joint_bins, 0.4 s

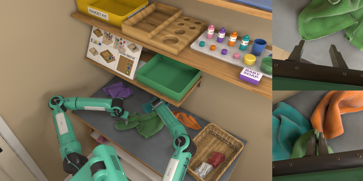R joints 106 -8 -115 57 -90 66 -101, 763 112 68, 47 -5 -88, -20 -98 -5, 6. L joints 113 63 -104 123 -86 89 -102, 498 306 104, 14 4 -99, 33 -94 0, 60. Torso joints 490. Base. Camera -155 -385 1362, 54 45 -71, 61 -79 -4

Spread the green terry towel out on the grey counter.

128 144 134 145 132 121 145 10 126 118 128 124 137 129 181 139 128 128 128 128
